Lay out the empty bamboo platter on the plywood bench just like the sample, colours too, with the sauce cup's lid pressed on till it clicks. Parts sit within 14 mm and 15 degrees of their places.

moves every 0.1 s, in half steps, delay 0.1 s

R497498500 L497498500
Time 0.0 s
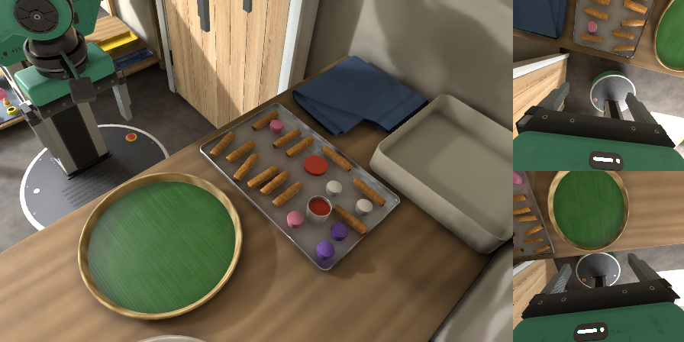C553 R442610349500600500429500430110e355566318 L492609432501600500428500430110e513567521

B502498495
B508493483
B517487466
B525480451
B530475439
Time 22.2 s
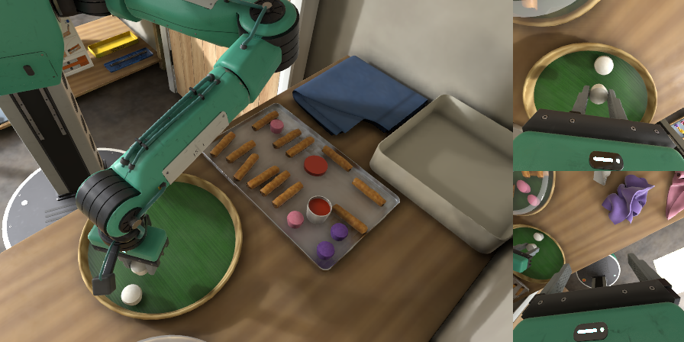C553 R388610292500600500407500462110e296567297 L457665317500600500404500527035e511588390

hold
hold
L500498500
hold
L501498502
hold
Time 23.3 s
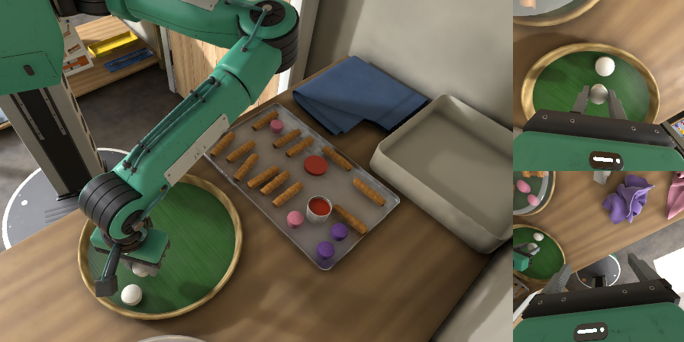C553 R388610292500600500407500462110e296567297 L458668317500600500404500527035e510590389

L498522501
L498520501
L500514500
L501510502
L499504503
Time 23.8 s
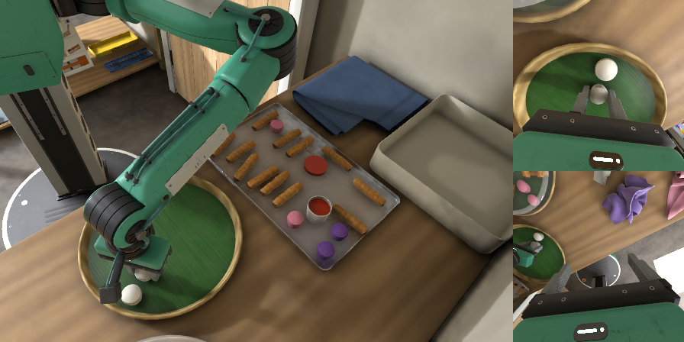C553 R388610292500600500407500462110e296567297 L458673317500600501404500527035e510592388

hold
hold
hold
L498498501500500500509
hold
hold
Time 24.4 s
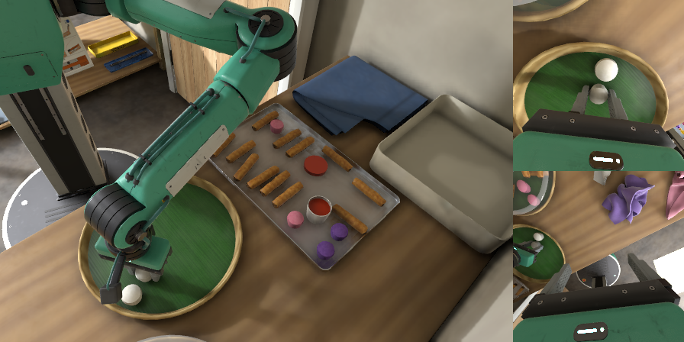C553 R388610292500600500407500462110e296567297 L458673317500600501404500527044e510593388

hold
L499490503
L499480503
L503464503498496501500
L514452508500492500500
L536450516500486500497e516476530
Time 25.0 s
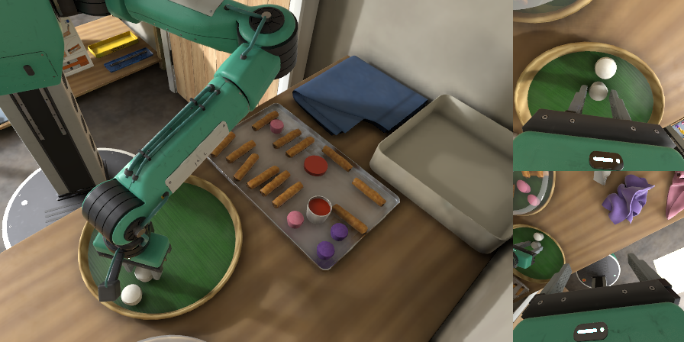C553 R388610292500600500407500462110e296567297 L458668317500600500403500525044e511590390

L564460529500482500500e527476554
L588474540500478500500
L598486544500478500497
L600494544500478500500
L600496544500478500497
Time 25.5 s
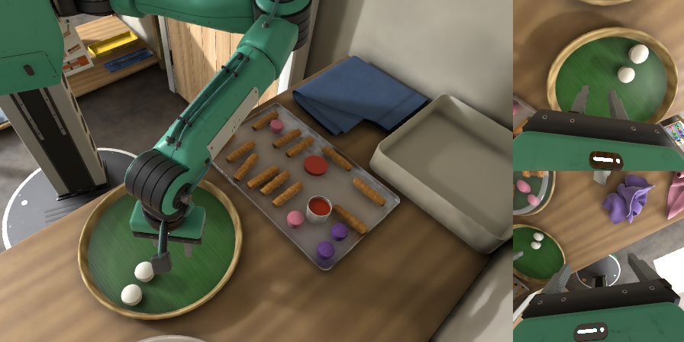C553 R388610292500600500407500462110e296567297 L475661324500600500400500510038e518587405

L600498544500478500500e518502566
L600498544499478498497e515500563
L598498544499478498500e512504560
L598498544502478499497e509506558
L598498544500478500500e506508551
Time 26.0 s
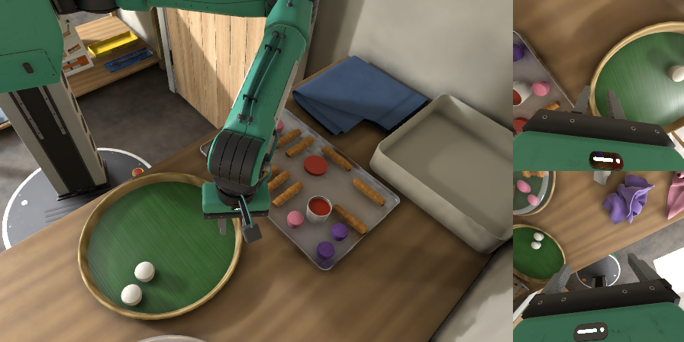C553 R388610292500600500407500462110e296567297 L504661337500600500401500488029e523589427

L599496542500478500500e505504552
L598498544499478498500e503502542
L598498544501478497500
L598498544501478497500
L598500544500478500500
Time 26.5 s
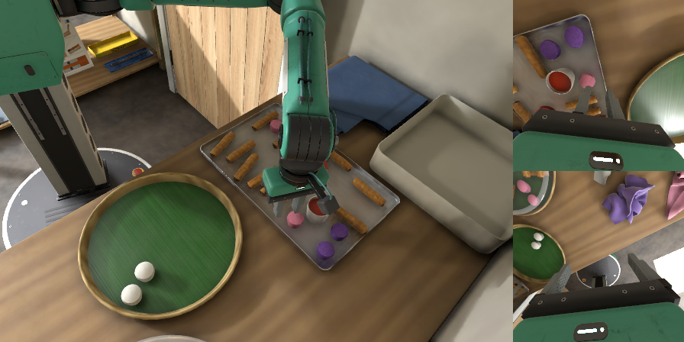C553 R388610292500600500407500462110e296567297 L528661347500600500405500470029e524589438

L597500542500478500500
L598500544499478498500
L597500542499478498500
L598500544499478498500e500500500
L592502540500478500500e500494489
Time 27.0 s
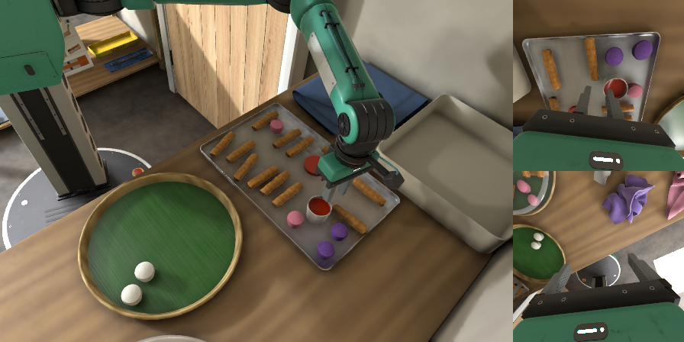C553 R388610292500600500407500462110e296567297 L557662359500600500413500450029e524591445

L584502537499478498500e501498487
L569504530499480498500
L550504524499482498500
L529504515500488500500
L511500507
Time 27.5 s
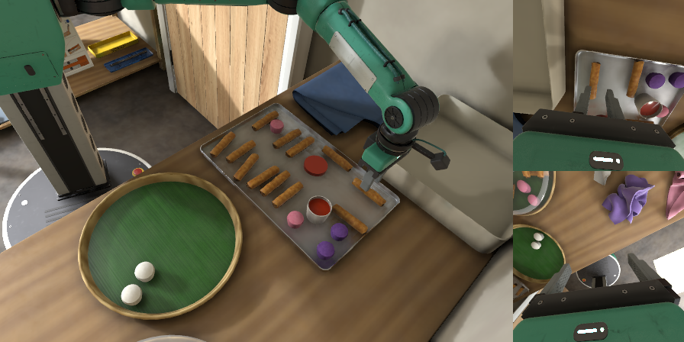C553 R388610292500600500407500462110e296567297 L575664367500600500423500436029e524592444

hold
L498496501501500497500
hold
hold
L496510501
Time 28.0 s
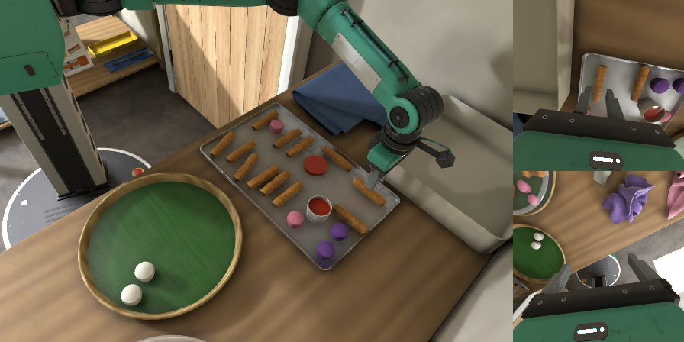C553 R388610292500600500407500462110e296567297 L577664368500600500425500434029e524592443

L496524501500498500500
L498532501
L498532501
L498528501
L498522501500500500497
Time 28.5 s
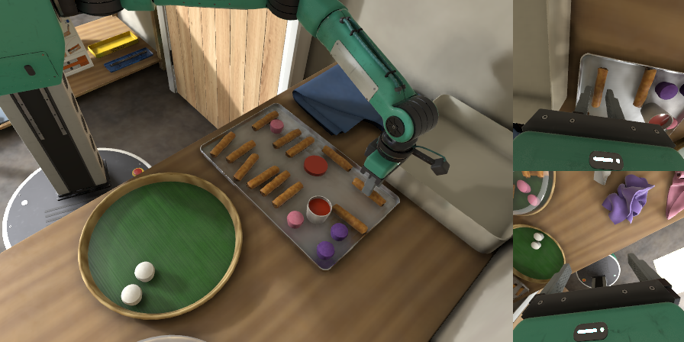C553 R388610292500600500407500462110e296567297 L576670368500600501425500434029e524594442

L498514501500500500496
L496508501
L496502501499500498497
hold
L499496503500500500497
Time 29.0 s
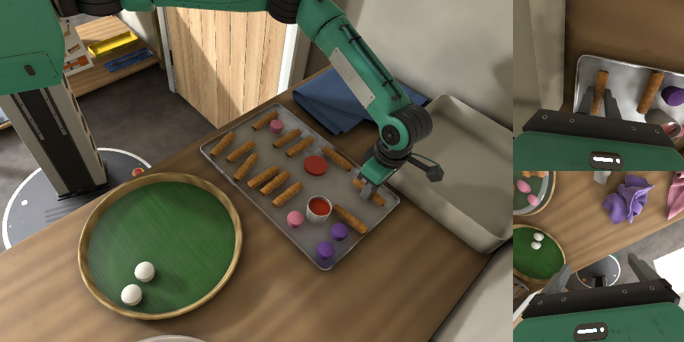C553 R388610292500600500407500462110e296567297 L576675368500600501425500434022e524595441

hold
hold
hold
L498496501500500500497
L498494501500500500509
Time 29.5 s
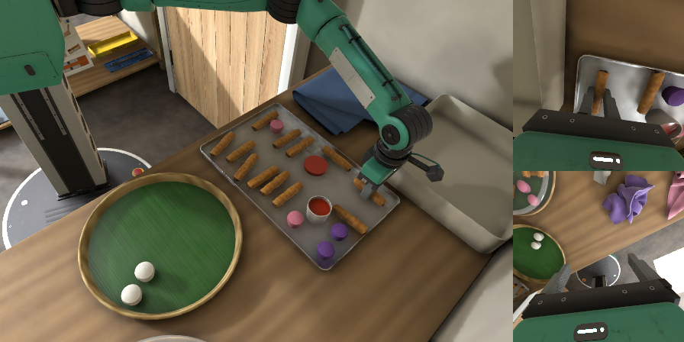C553 R388610292500600500407500462110e296567297 L576675368500600501425500434019e524595441

L496486501500500500497
L496472500
L488456496
L477444490
L451446478
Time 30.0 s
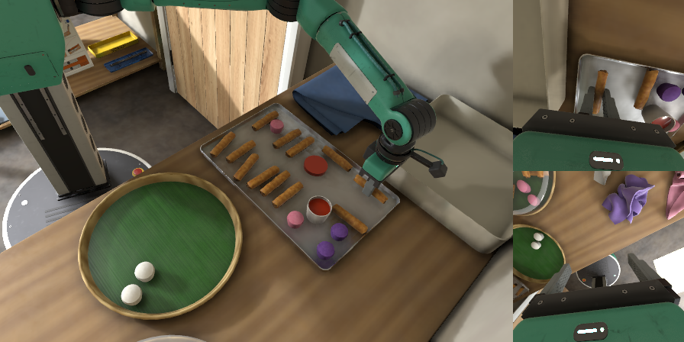C553 R389610292500600500407500462110e296567297 L575669367500600501425500434017e524593443

L426454464e498480501
L411470457500500500496
L405484452500500500509
L403494451
L403496451
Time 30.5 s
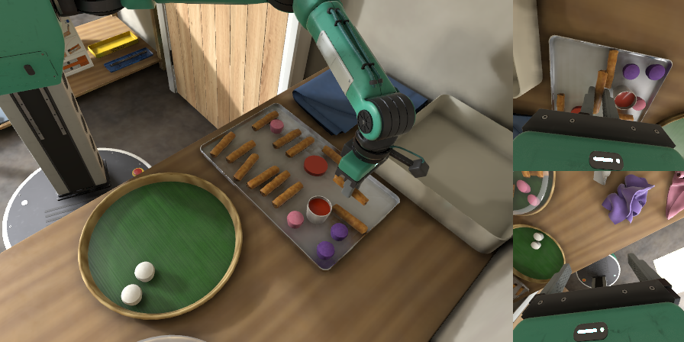C553 R388610292500600500407500462110e296567297 L558661358501600500425501434016e524590443

L403498451
L401500452e499490458
L402498449501500502496
L402496449500500500509
L403500451
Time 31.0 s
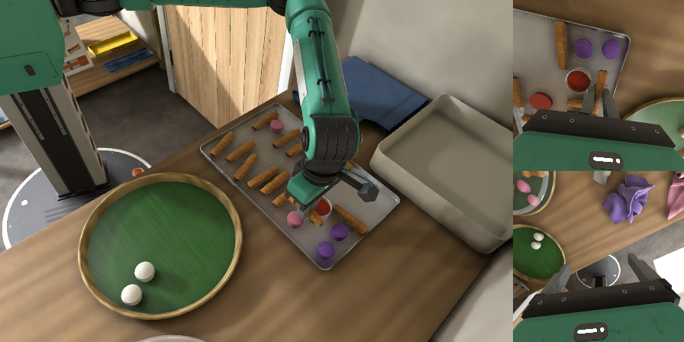C553 R388610292500600500407500462110e296567297 L530661343500600500425500434016e524589433

L403502453
L403500451
L403500451e488494430
L403502451e484494425
L403502451500500500509e482496423
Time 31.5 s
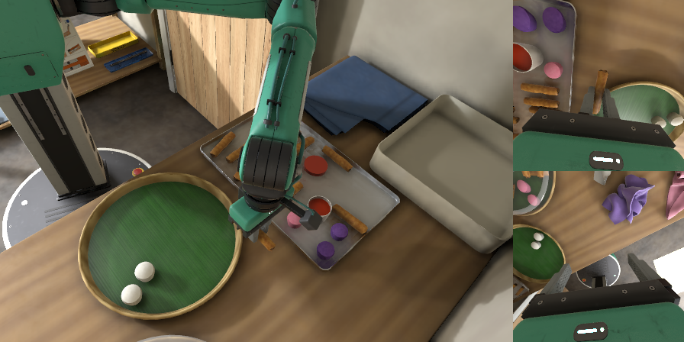C553 R388610292500600500407500462110e296567297 L508661331501600500425501434017e522588421

L403506451e478498425
L403504453
L412508459
L423506461
L442512471
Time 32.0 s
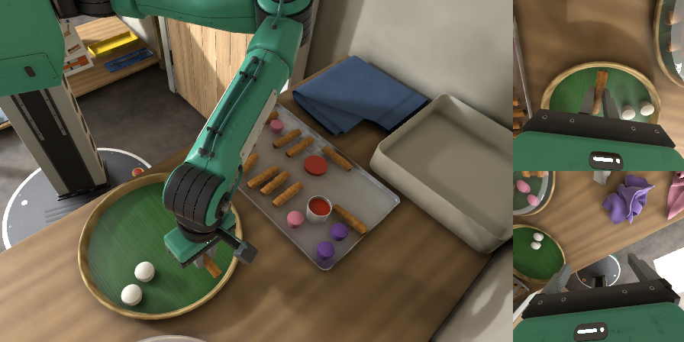C553 R388610292500600500407500462110e296567298 L484663319501600500425501434017e517588403

L458512479
L478508491
hold
hold
hold
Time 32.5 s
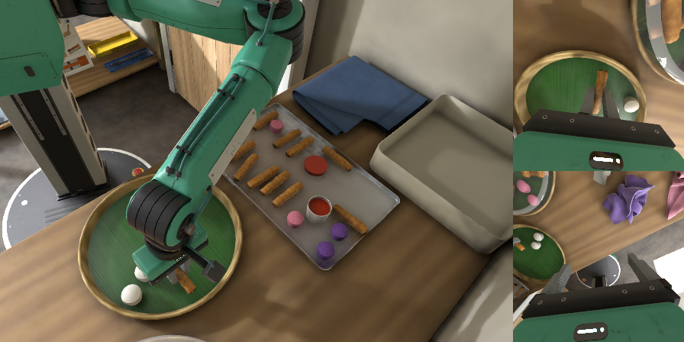C553 R388610292500600500407500462110e296567297 L474666314500600500425500434017e514589395

Re501494497 L501506502e497498493
L501516502
L499522503
L499524503
L500520500
